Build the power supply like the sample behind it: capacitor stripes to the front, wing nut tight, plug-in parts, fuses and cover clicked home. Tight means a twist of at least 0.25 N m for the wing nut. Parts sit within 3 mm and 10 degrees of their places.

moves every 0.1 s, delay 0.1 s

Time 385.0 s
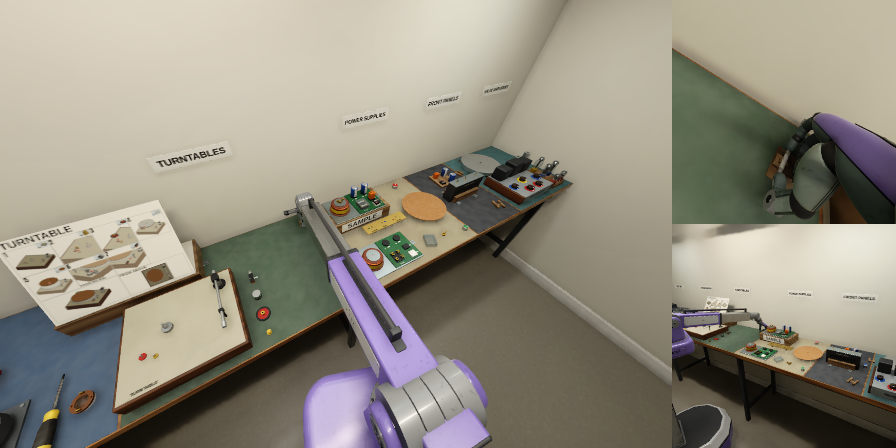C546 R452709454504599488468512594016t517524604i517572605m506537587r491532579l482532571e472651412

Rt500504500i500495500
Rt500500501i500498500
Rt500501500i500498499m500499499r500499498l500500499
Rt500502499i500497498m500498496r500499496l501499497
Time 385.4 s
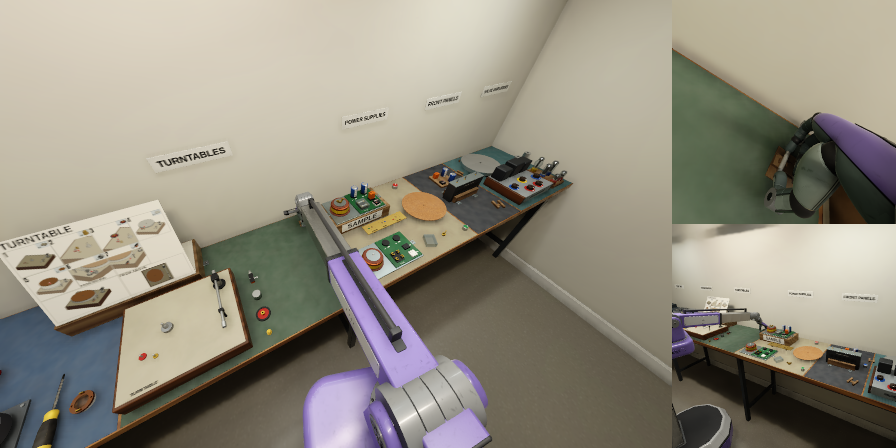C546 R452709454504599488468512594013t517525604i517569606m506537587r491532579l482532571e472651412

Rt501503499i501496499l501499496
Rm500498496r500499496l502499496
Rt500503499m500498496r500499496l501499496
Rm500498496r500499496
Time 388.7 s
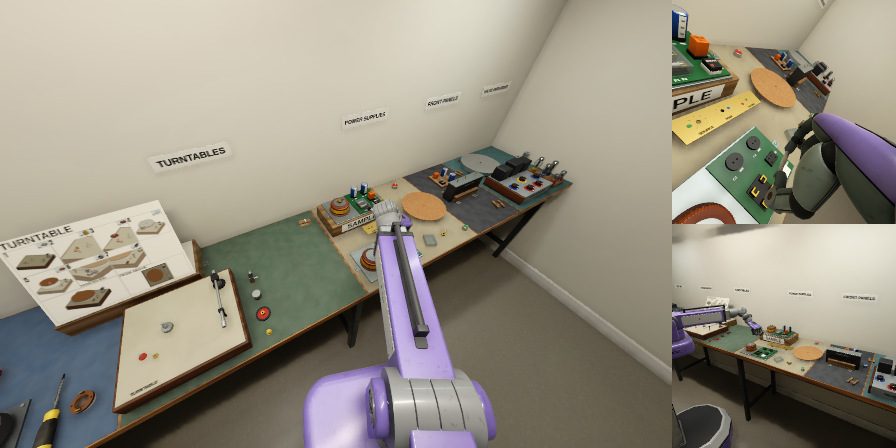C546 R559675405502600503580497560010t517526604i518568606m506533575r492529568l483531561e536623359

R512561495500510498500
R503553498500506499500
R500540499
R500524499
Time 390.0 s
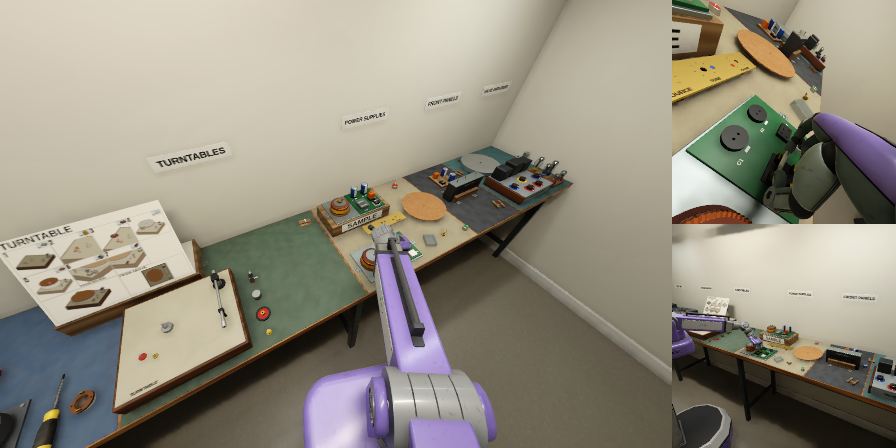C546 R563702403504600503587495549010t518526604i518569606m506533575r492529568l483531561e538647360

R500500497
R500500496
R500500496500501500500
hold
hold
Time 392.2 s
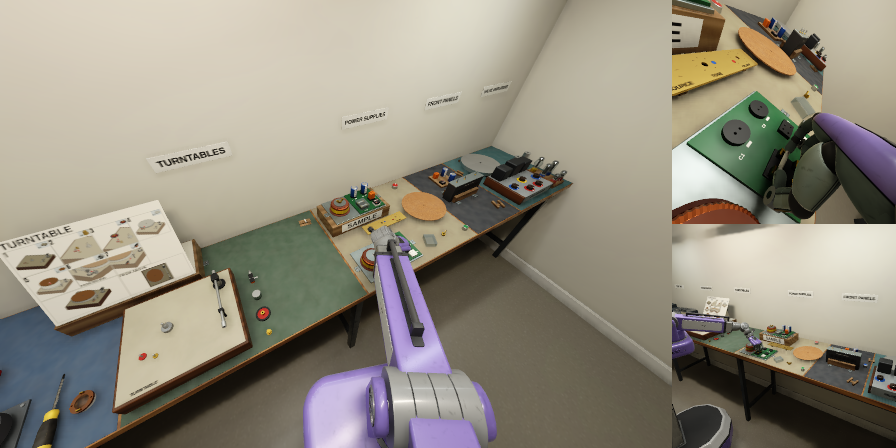C546 R563704402504600502587495550010t518526604i518569606m506533575r492529568l483531561e538648359

Rt500499500i500501500r499500500l500500499
Rr499500500l500500499
R501499499t500499500i500501500r500500499l500500501
R501497499t500498500i500501500r501500500l500500501
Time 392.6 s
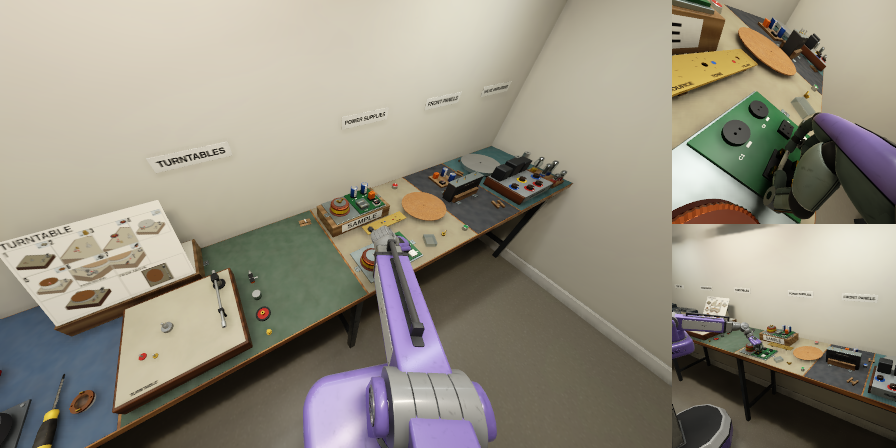C546 R563704402504600502587495550011t518526604i518570606m506533575r492529568l482531560e538648359

R500493500t500497500i500503500
R500490500t499496501i499504500m500500502r500500502l500500502
Rm500501506r499500504l500500504
R501497499m500502508r499501507l500501505
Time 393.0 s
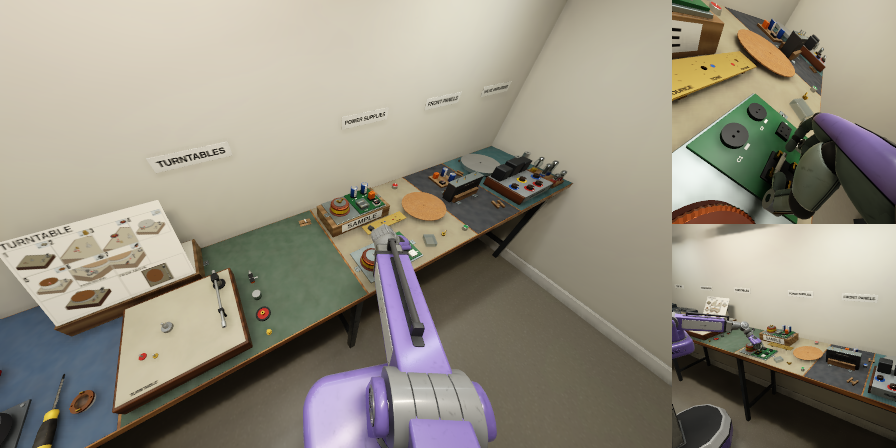C546 R563701402504600503587495550015t518523604i517573606m506533576r492529569l482531561e538646359

Ri500500499m500503508r499502507
Rm500502506r500501503l500500505
Rr500501503l500501505
Rt500503499i500496500m500501502
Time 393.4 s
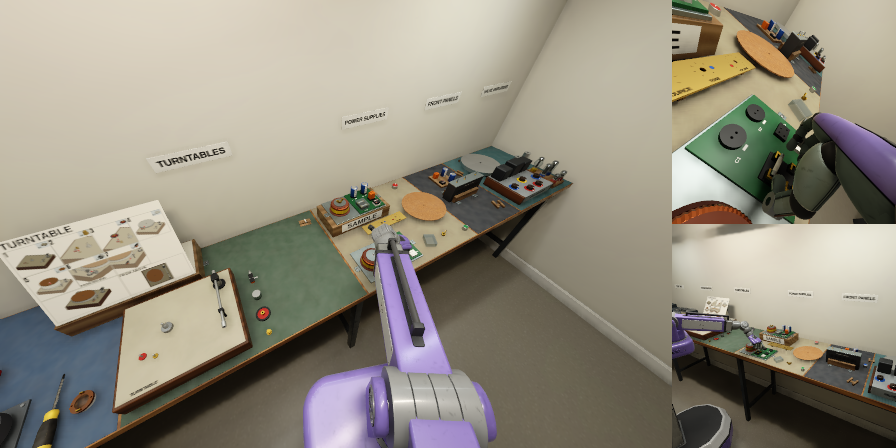C546 R563701402504600502587495550019t517521605i517574605m506535585r491531576l482532566e538646359

R501499501500501501500t501507499i501493500l500501503
R502499501499501502500t500510499i501490499
Rt500508500i501495500
Rt500505498i501494497m500499498r500499498l501500499
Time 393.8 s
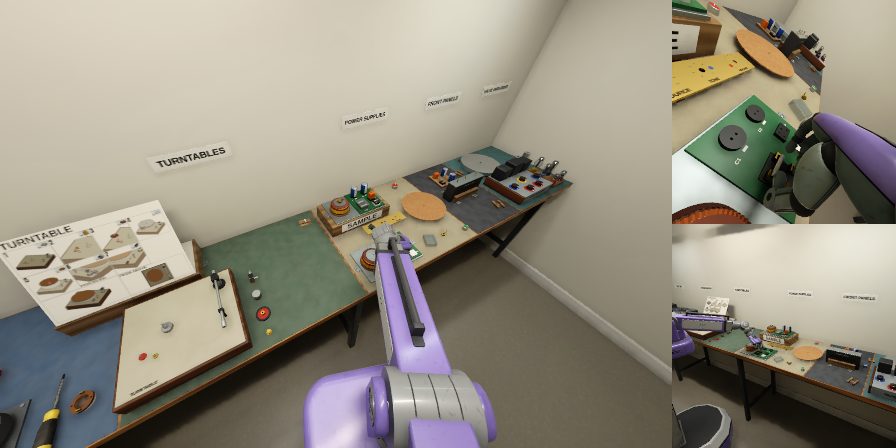C546 R563701402503600502587496549010t518527604i518568605m506536587r491531578l482532570e539646360

Rt500495500i500499500m500500501r500500499l500500501
R500501500t500497500i500497500m500500501l500500501
R500503500t500501501i500498501l500500501
R500505500t500503500
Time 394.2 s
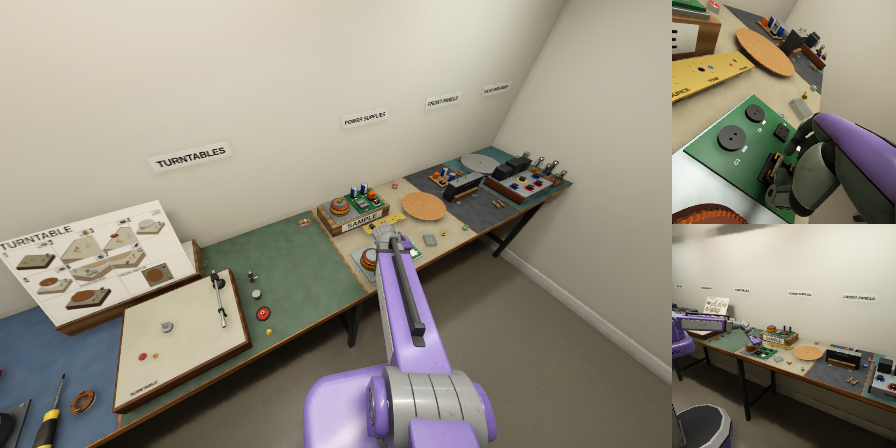C546 R564701402503600501587497549007t517528604i518564604m507536587r492531578l482532570e539646360

R500506499t500504500
R500506499t500506498i501493497m500500499l501500500
R501506499t502515493i503485491m500499496r500499496l501499497
R501507500t502515493i503485491m500498496l502499496
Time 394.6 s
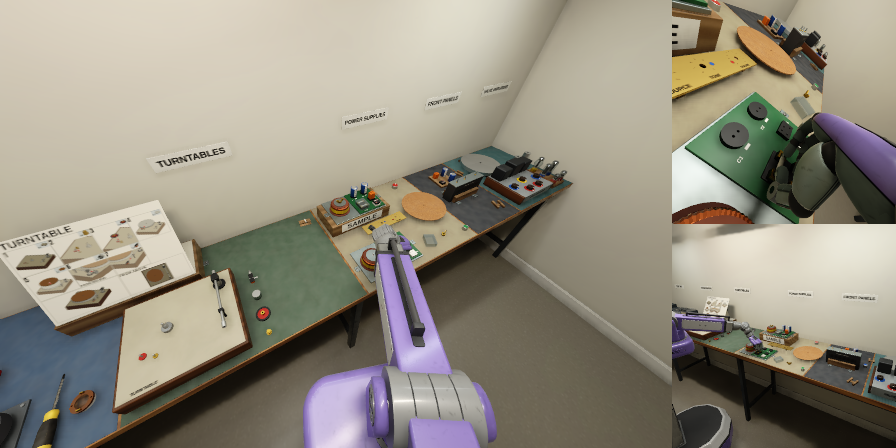C546 R563703402503600502587497549000t517533603i519560604m507536587r492531578l482532570e539647360

R501507500t501510496i501494496m500498496r500499496
R501507500t499493504i497510506m500501503r500501502l500501502
R501508499i498510506l500501502
R501507500t500491506m500501503
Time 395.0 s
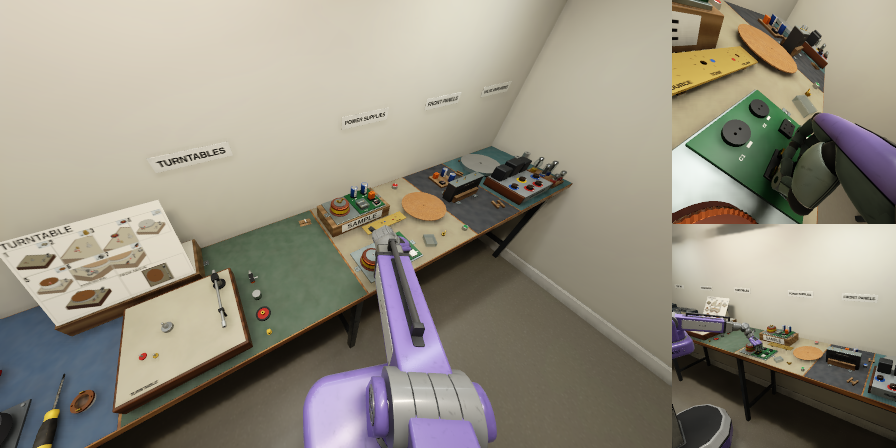C546 R563705403502600502587497549000t518541599i520552599m507534583r492531575l483531567e539649361

R501500500t500492506i498510506m500501501l500501502
Rt500491506i497511506
Rt501492505i498510505
Rt500493505i498508505
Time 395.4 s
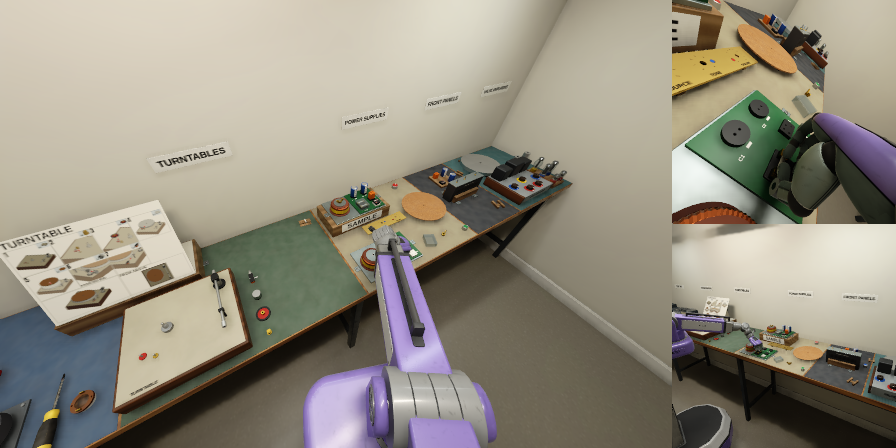C546 R564704403502600502587497549000t517535602i519559603m507536587r492532578l482532569e539648361

R500503500i498508505l500500501
R500500500t501491504i498511504
R500491500t500486504i497516504
R501477500500499500500t500483503i497517502
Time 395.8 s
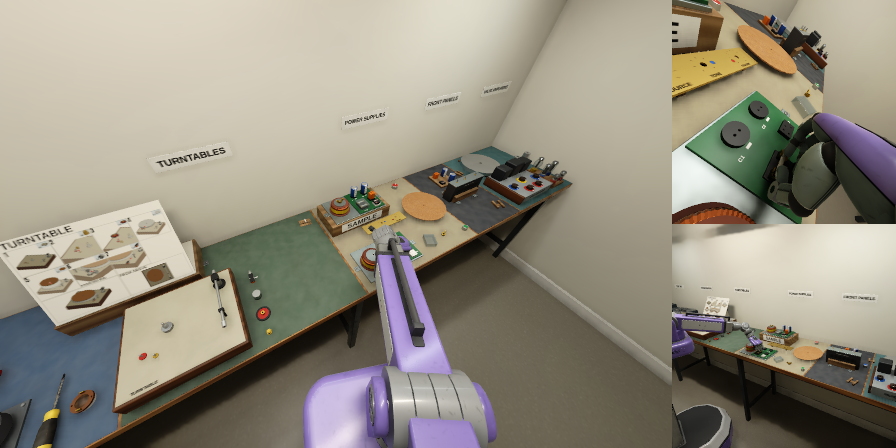C546 R563704403503600502587497549004t517531605i518564605m507536587r492532578l482532570e539648361

R501458501500497500500t499489500i499509499
R498446504500495501500t499498498i500501497
R491441507499490501500t499503498
R480445512499485501500i501497499
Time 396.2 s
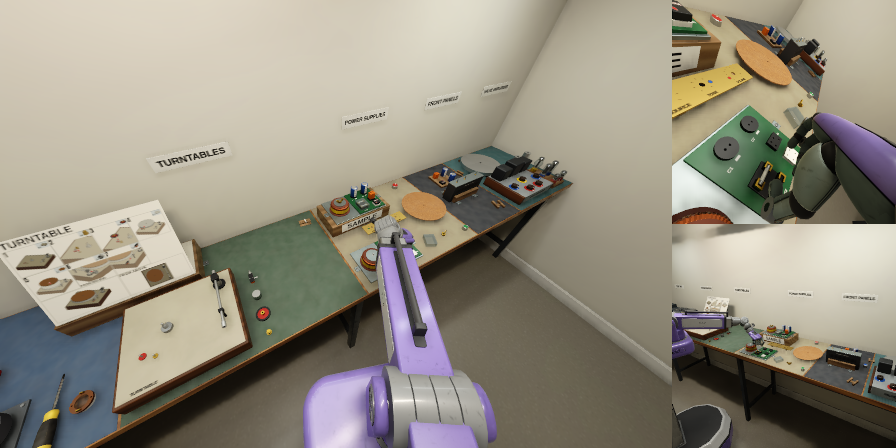C546 R563689403502600502585497552027t517516607i516579606m507536587r492532578l482532570e539636360

R463457517499480501500
R449474521499479502500i500499500
R441488524499478502500
R438496526498477502500
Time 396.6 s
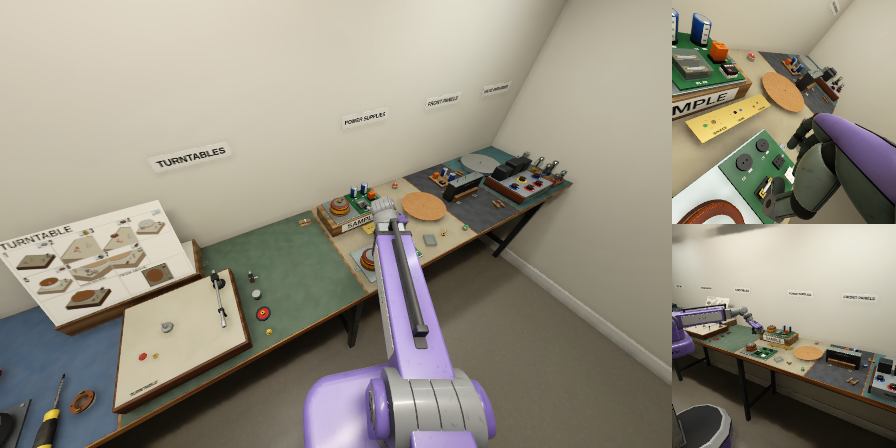C546 R550672409500600500570500571022t516519606i517576605m507536587r492532578l482532570e533622362

R439499527498477502500
R439499529498478502500
R439499529499478502500
R439500529499478502500
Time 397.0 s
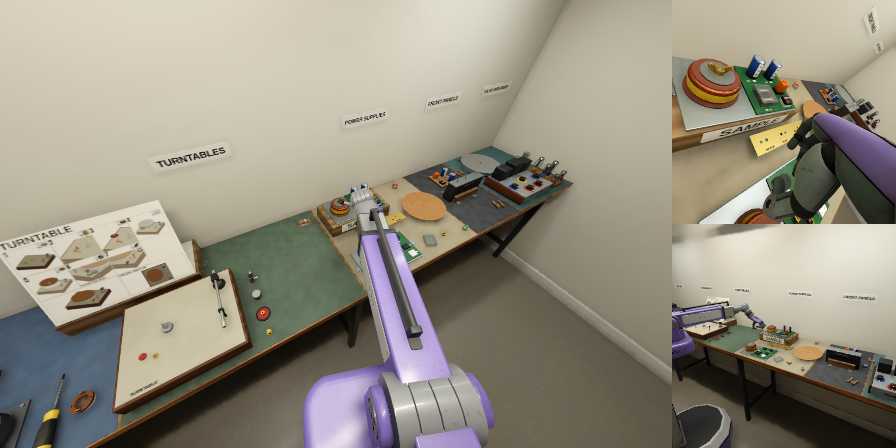C546 R525671420499600497545503589022t516519606i516576605m507536587r492532578l482532570e520620370

R438500528499478501500
R439499528498478501500
R439499528498478501500
R439499529498478501500
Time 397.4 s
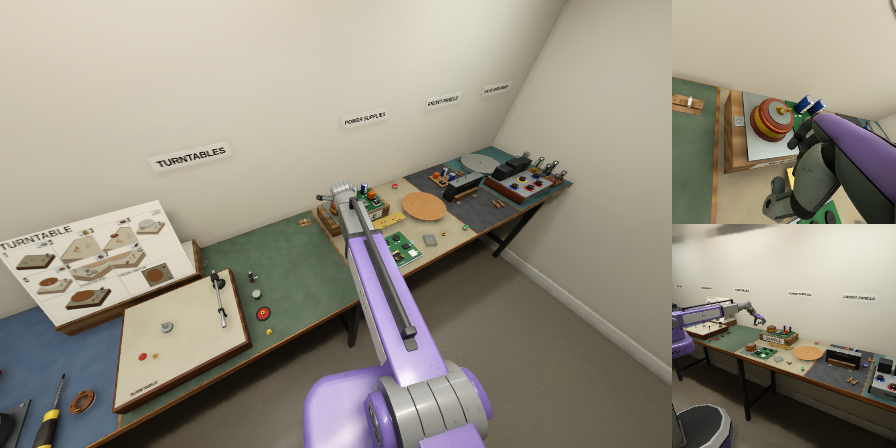C546 R501671431500600494517506598022t516519606i516576605m507536587r492532578l482532570e506619382

R439500528498478501500
R440501528498478501500
R440505528498478501500
R444513526498478501500
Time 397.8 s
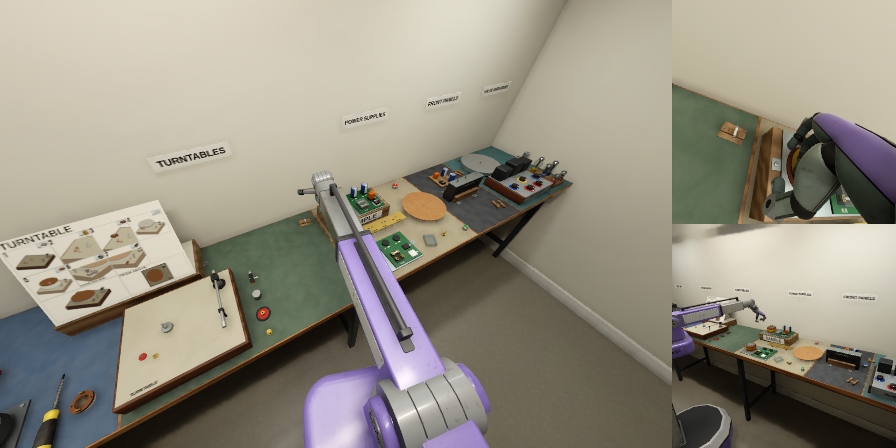C546 R476671443502600491486510599022t516519606i516576605m507536587r492532578l482532570e490619396

R455531520499480501500
R470546514499482501500
R486553506499488500500
R496550501500493500500
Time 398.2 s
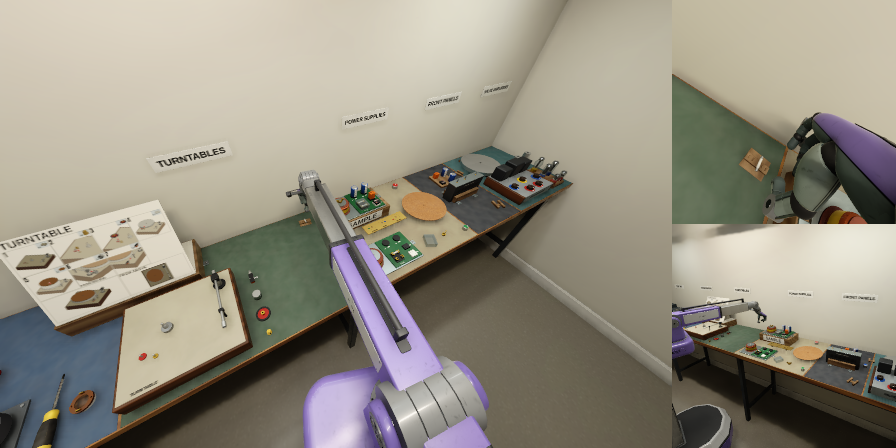C546 R458682451505599489460512591022t516519606i516576605m507536587r492532578l482532570e479628409

R500539499500496501500
R501526499
R501512499
hold
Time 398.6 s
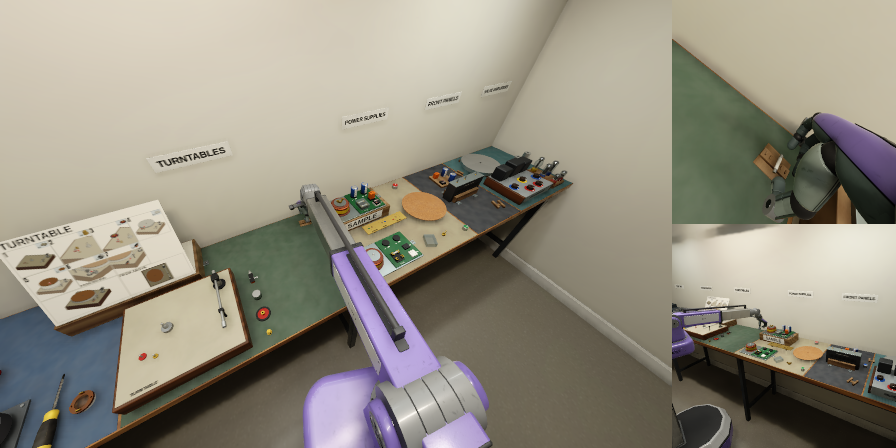C546 R456699452506599489453513587022t516519606i516576605m507536587r492532578l482532570e479642411

hold
R501498500
hold
hold
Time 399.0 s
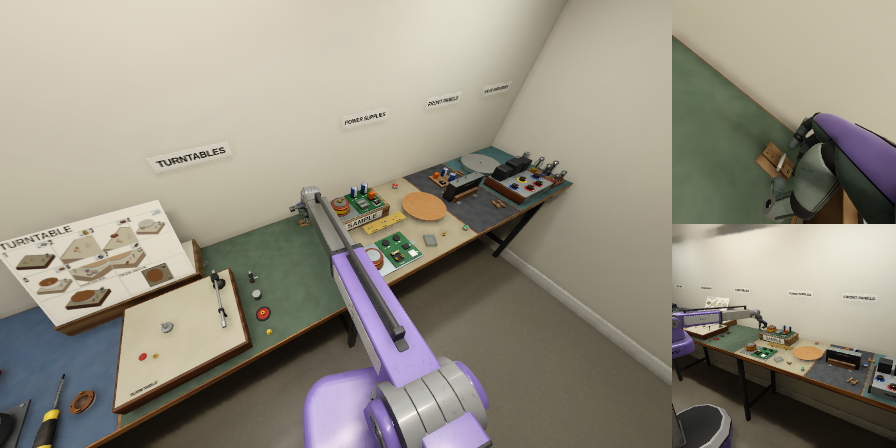C546 R456700452506599489453513588022t516519606i516576605m507536587r492532578l482532570e479643411

hold
R501498499
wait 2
R502503503
R503509508
R504515511
R504518510
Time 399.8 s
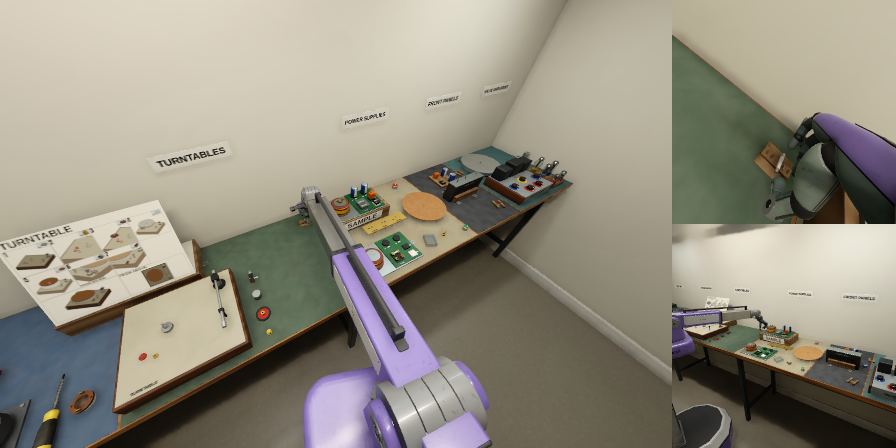C546 R457702453506599489453513588022t516519606i516576605m507536587r492532578l482532570e479645413

R503516506501499500500
R502512502
R501506500
hold
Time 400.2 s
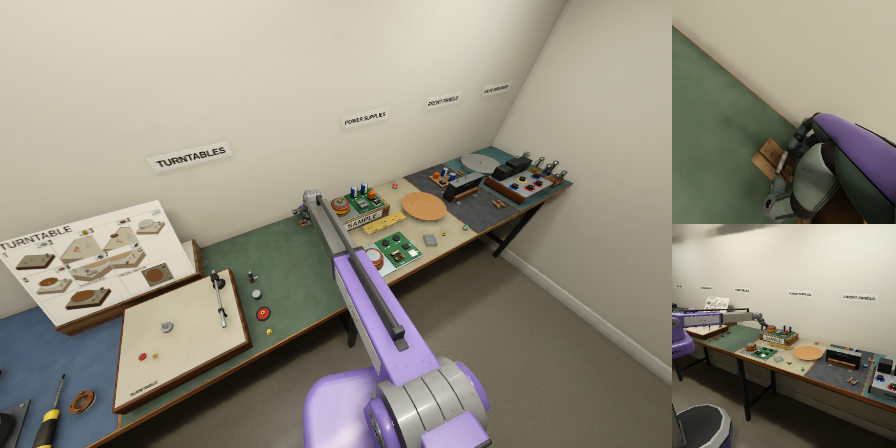C546 R458708456506599489452512587022t516519606i516576605m507536587r492532578l482532570e480651416

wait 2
Rt500503499i500497500
R501499499500499500500t501504498i501495500
Rt501504498
Rt501504499i501495500
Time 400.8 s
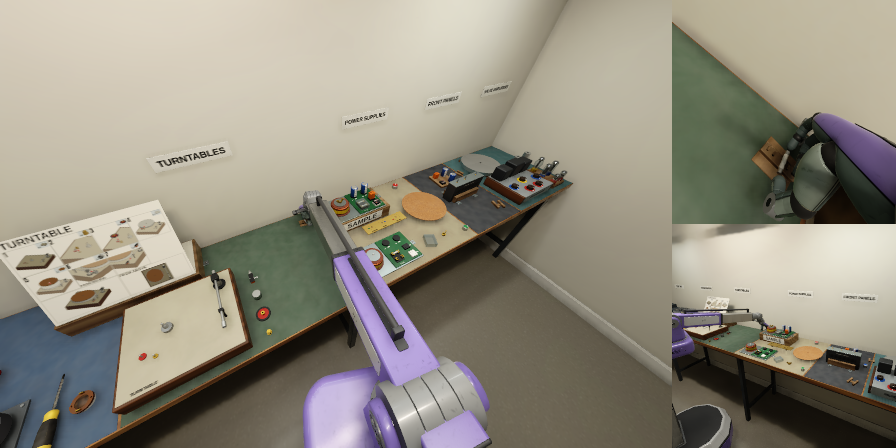C546 R457709456506599490452512587019t516522605i517574605m507536587r492532578l482532570e480651416

Rt500504500i500495500
Rt500504500i500495500
Rt500502501i500495500
Rt500500499i500498499m500500499r500499499l501500500
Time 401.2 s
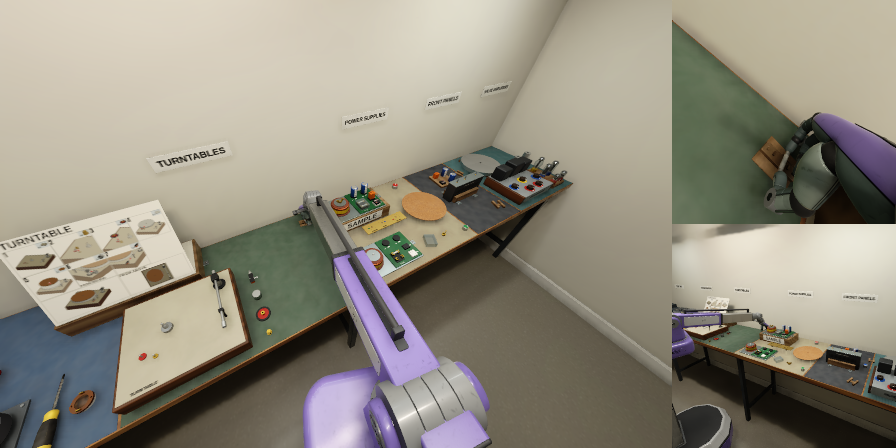C546 R457709456506599489452512587012t517525604i517569605m507536587r492532578l482532570e480651416

Rt500502499i500497498m500498496r500499496l501499497
Rl502499496
Rt501504499i501496499m500498496r500499496
R500499499m500498496r500499496l501499496
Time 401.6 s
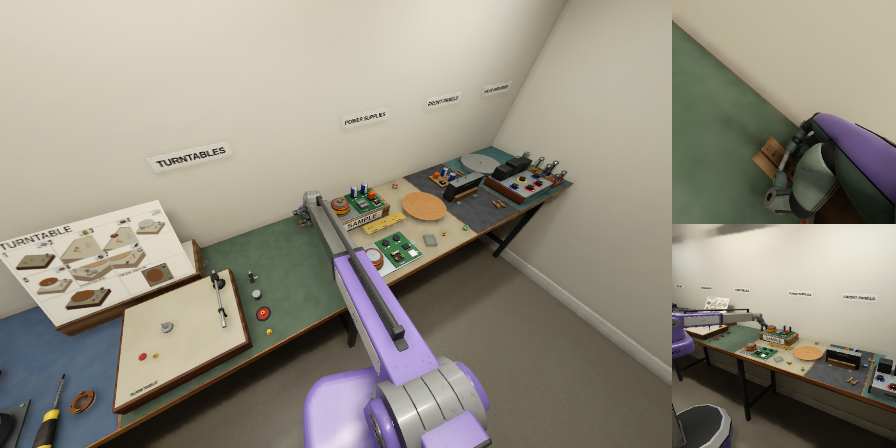C546 R457709456506599489452512587011t517525604i518568605m507535584r492531575l482531568e480651416

Rt500503499m500498496r500499496
Rm500499496r500499496l501500497
Rm500500497r500499496l501500498
hold
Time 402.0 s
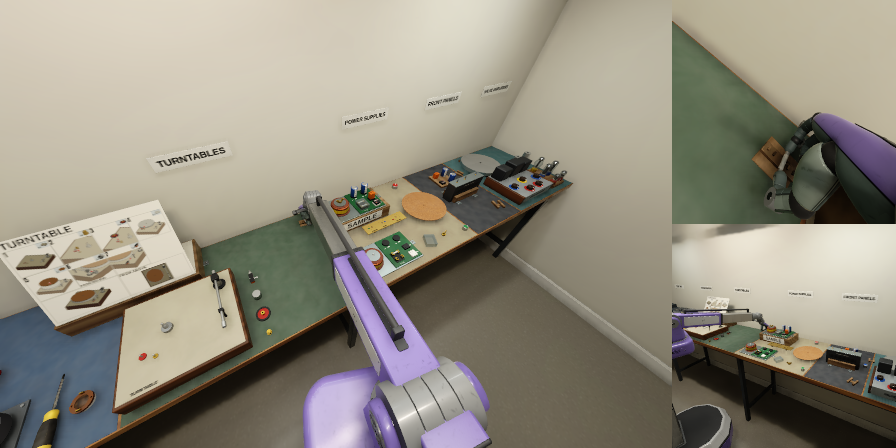C546 R457709456506599489452512587010t517526604i518568605m507533579r492530571l483531564e479651416

Rm500500497r500500497l501500499
R501493499
R501483499
R501469499500505500500
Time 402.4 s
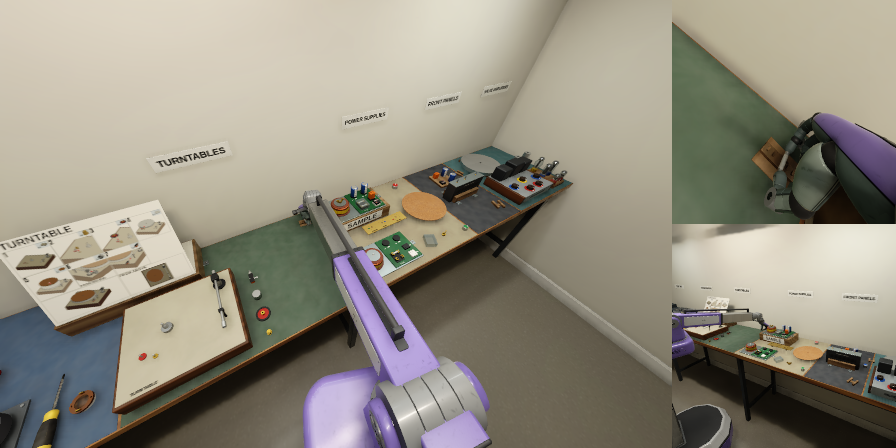C546 R457708456506599489452512587010t517526605i518568605m507533576r492529569l483530561e480651416

R502458499501513501500
R504455496502522501500
R506456492503529501500
R510462485504532500500
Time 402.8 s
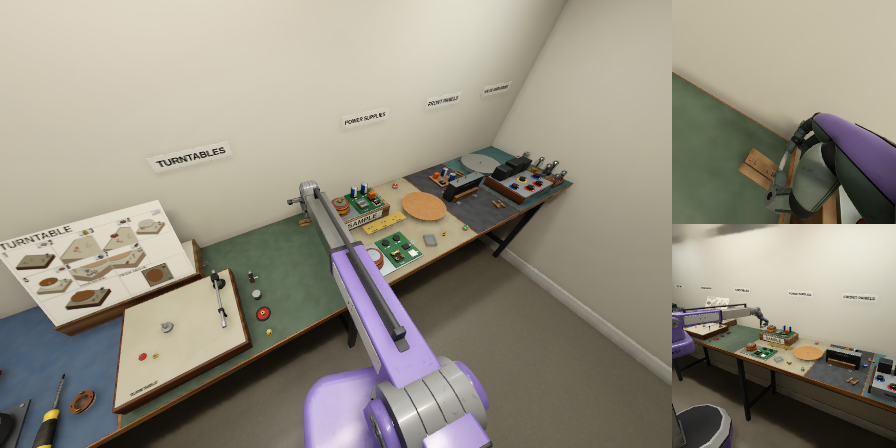C546 R458692456503599490472510595010t517526605i518568605m507533575r492529569l483531561e478638413

R516468478504534500500
R520476472504534500500
R522483468504534499500
R524490466504534498500
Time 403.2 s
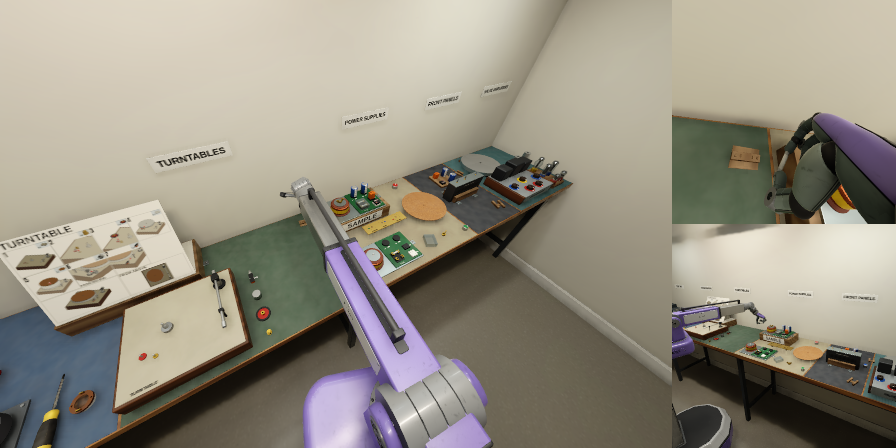C546 R464680447499600495517505598010t517526605i518568605m507533575r492529569l483530561e474628400

R525495464503534498500
R526499464503534498500
R525501465502534497500
R524504465502533496500
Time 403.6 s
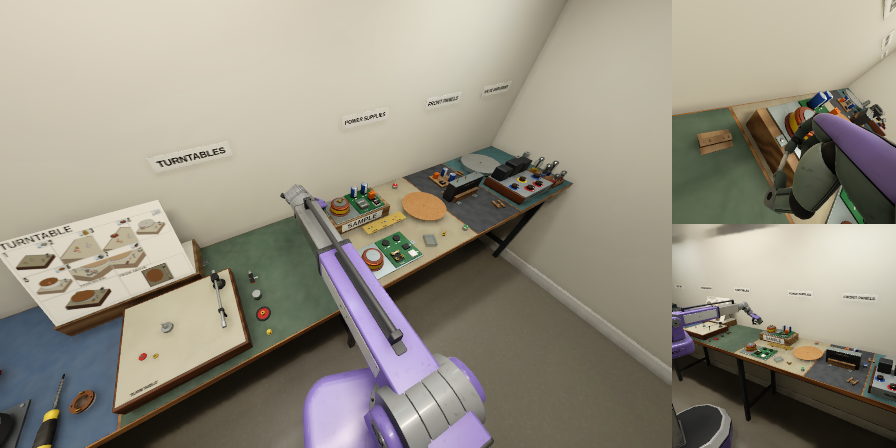C546 R474679433499600501561499580010t517526605i518568605m507533575r492529569l483530561e472627387

R525507465502532496500
R521511470501525497500
R515514479500515498500
R508514489499507499500
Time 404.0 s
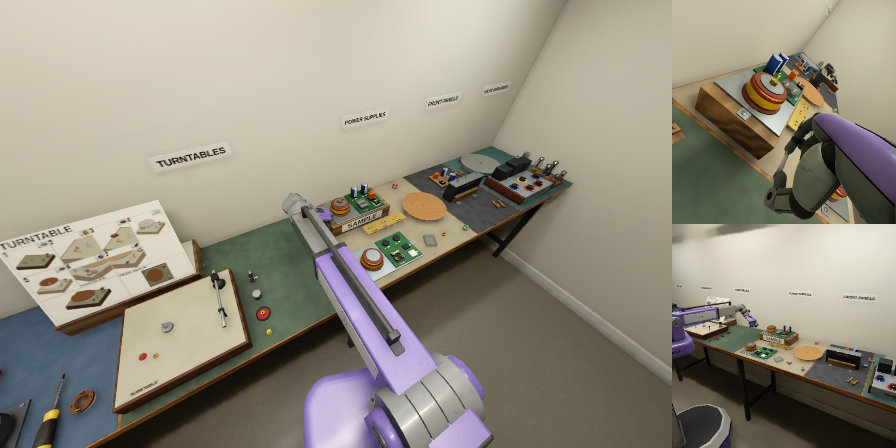C546 R483682421504600504586495550010t517526605i518568605m507533575r492529569l483530561e471631380

R504507495
hold
hold
hold
hold
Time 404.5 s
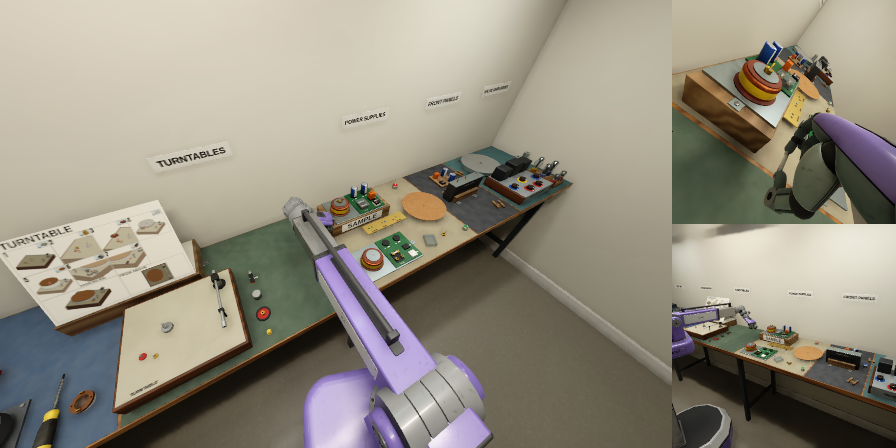C546 R484685419505600503588494547010t517526605i518568605m507533575r492529569l483530561e471634379

B498495500
B493486500
B488476500
B483467500
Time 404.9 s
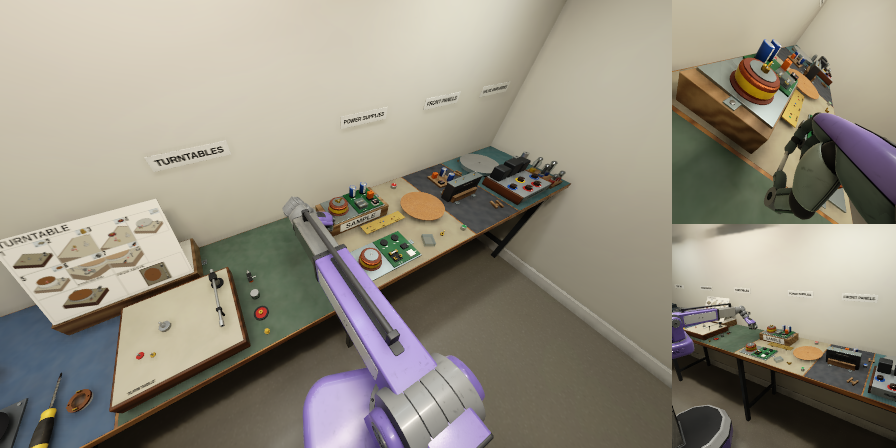C546 R485685419505600502588494547010t517526605i518568605m507533575r492529569l483530561e471634380

B479458501
B476452501
Rt501504498i500497499r499500498 B473446500
B470441500
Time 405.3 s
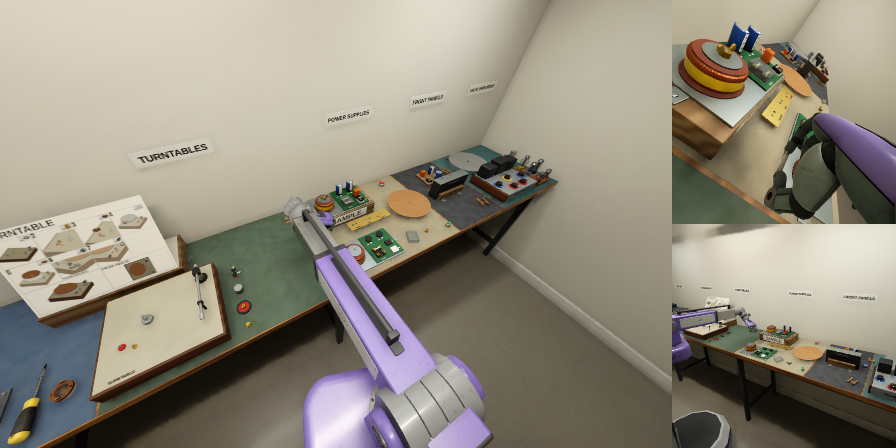C546 R484685419505600503588494547010t517526605i518568605m507533575r492529569l483530561e469634380

B469438501
B469437501
B469438500
B471442500
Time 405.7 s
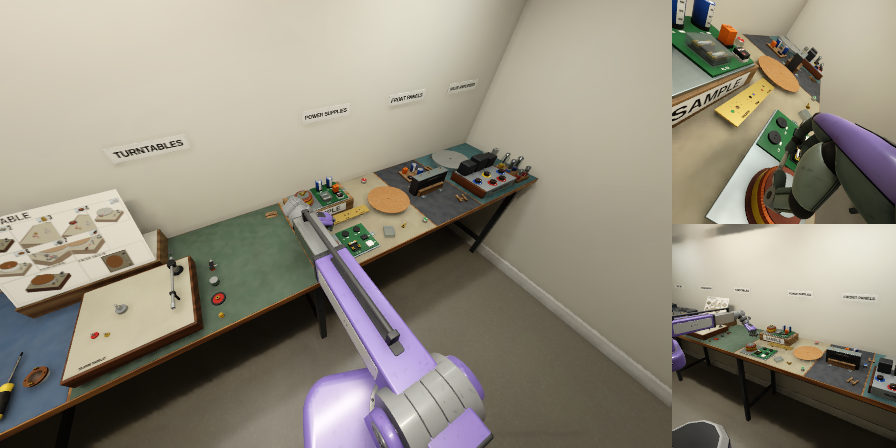C546 R484685419505600503588495547010t518526604i517568606m507533575r492529569l483530561e467634381

B473446500
R500500500 B476451501
B479458500
B483467500
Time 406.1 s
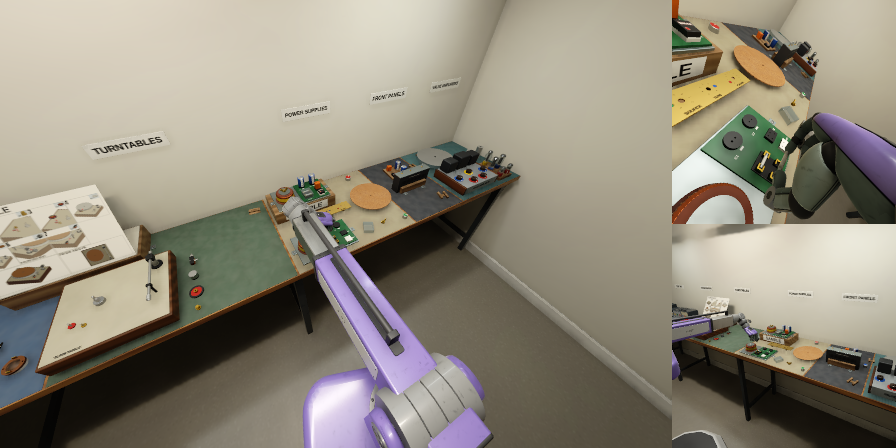C546 R484685419505600503588495547010t518526604i517568606m507533575r492529569l483530561e468634380

B488477500
B493486501
hold
hold
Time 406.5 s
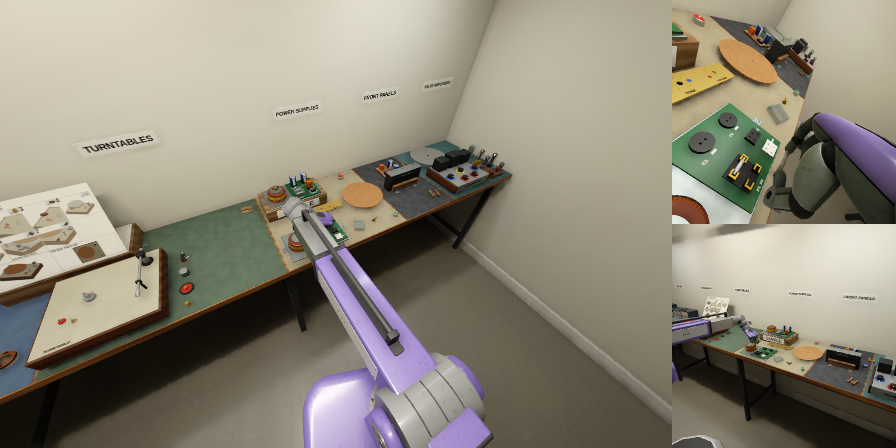C546 R483685419505600503588495547010t518526604i517568606m507533575r492529569l483530561e470634380

hold
hold
hold
R502508500
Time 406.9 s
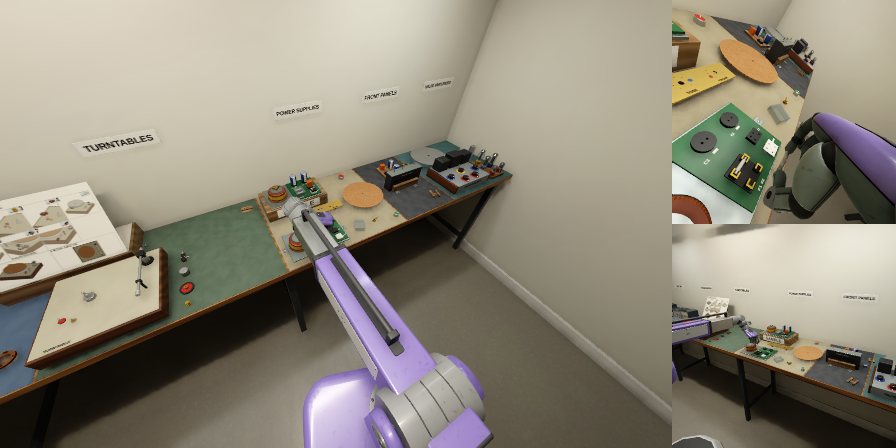C546 R484685419505600503588494547010t518526604i517568606m507533575r492529569l483530561e471634380

R502519501t499503498
R502529502
R502533502
R502530501
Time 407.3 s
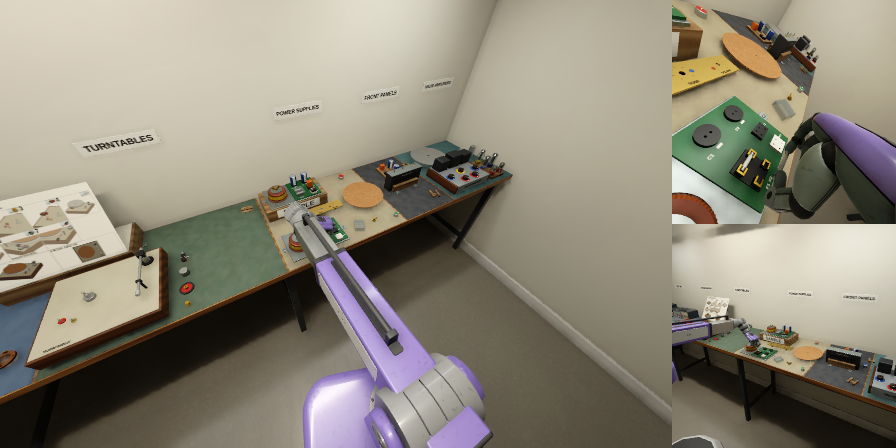C546 R484694420505600502588494547010t518526604i517569606m507533575r492529569l483530561e471640380

R502522501
R501510500
R501503500
hold
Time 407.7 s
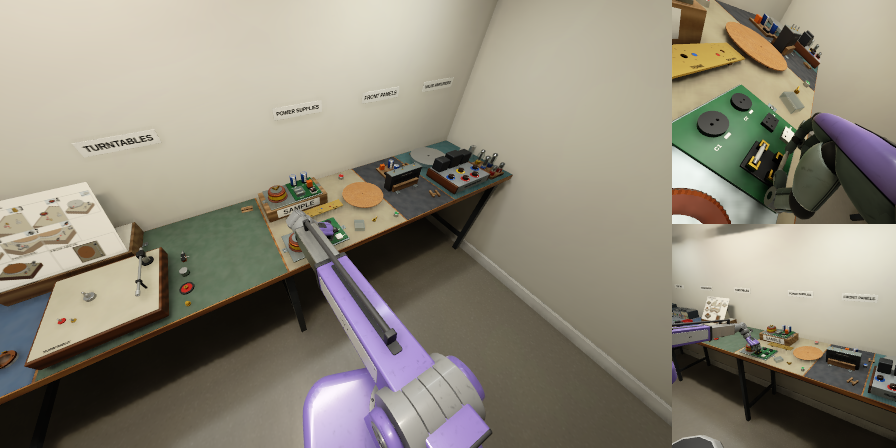C546 R484702421505600503588494547010t517526604i517569606m507533575r492529569l483530561e471648381

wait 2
R501499499
R500500498500501500500
R500502498
R500503499
R501503499
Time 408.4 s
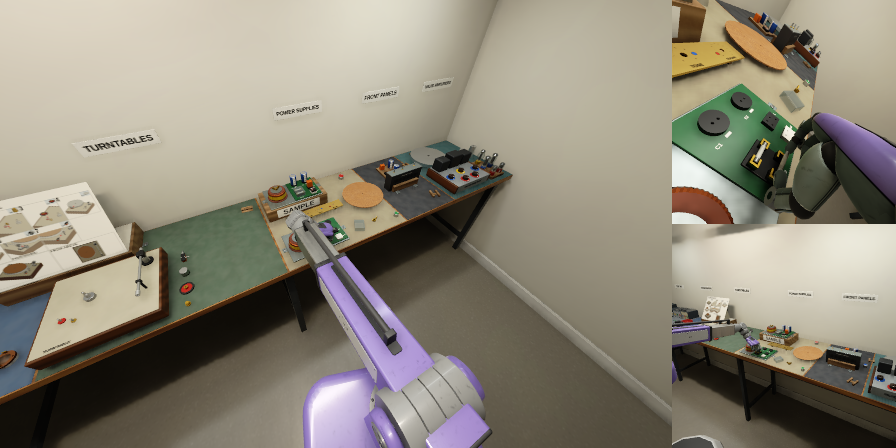C546 R484702420505600502588494547010t517526604i517569606m507533575r492529569l483530561e471649381

R501503499
R501503500
hold
R501499500
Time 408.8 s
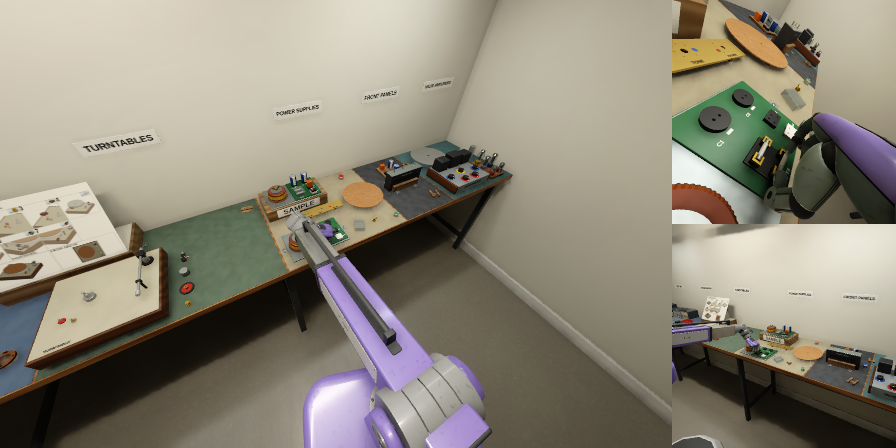C546 R484704420505600502588494547010t517526604i517569606m507533575r492529569l483530561e471650381

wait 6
Rt500501499i501498499r500500499l501500500
R501499499500501500500t500499500i500501500r500500499l501500500
Rr499500500l500500501
R501499500500500500500r499500500l500500501
